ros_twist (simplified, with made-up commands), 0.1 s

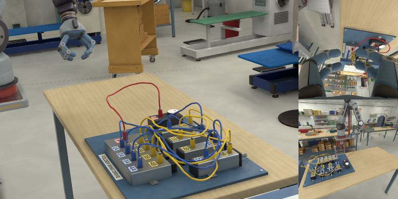R 500 87 274, 1 -56 -83, 98 16 -9, 32, tips 18 -24 131, 18 24 131, -18 24 131, -18 -24 131. Base. Camera 151 -1615 661, 32 89 -31, 93 -36 -7

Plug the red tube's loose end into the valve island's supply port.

finished: true
